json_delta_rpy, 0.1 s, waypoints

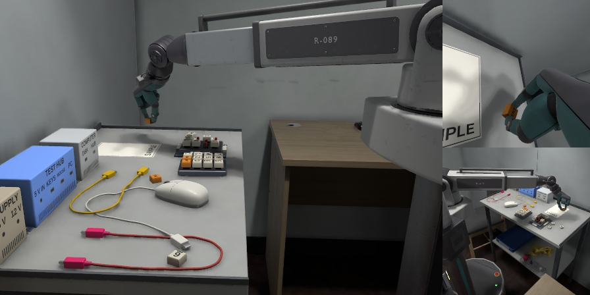R 478 -626 77, -20 -13 -97, 51 -86 1, 0, tips 15 33 122, 16 63 122, 7 32 72, -8 29 65, -16 31 57. Base. Camera 622 562 350, -28 -91 -29, -96 29 2

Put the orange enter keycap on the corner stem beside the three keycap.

{"arm": {"position": {"x": -28.8, "y": 21.2, "z": -2.2}, "rotation": {"roll": 0.0, "pitch": 0.6, "yaw": -9.6}, "thumb": {"thumb_x": 2.1, "thumb_y": 15.6, "thumb_z": -5.8}, "index": {"index_x": 2.0, "index_y": -14.9, "index_z": -4.0}, "middle": {"middle_x": 0.0, "middle_y": 0.8, "middle_z": -1.3}, "ring": {"ring_x": -0.2, "ring_y": 0.0, "ring_z": -1.4}, "little": {"little_x": 0.9, "little_y": 0.0, "little_z": 0.7}}, "base": {"forward": 0.0, "left": 0.3, "turn_left": 0.0}}
